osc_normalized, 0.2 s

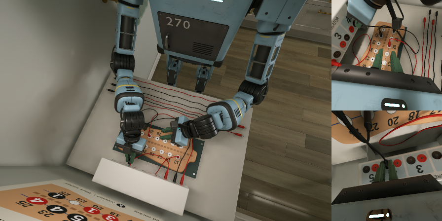R 613 -104 113, 67 1 -74, 0 100 0, 10. L 468 5 141, 24 -71 -66, -97 -13 -22, 22. Base. Camera 580 85 836, -30 -14 -94, -31 95 -5

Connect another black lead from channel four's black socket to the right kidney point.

[0.039, 0.003, 0.000, 0.000, 0.000, 0.000, 1.00, 0.000, 0.000, 0.000, 0.000, 0.000, 0.000, 0.61, 0.000, 0.000, 0.000]
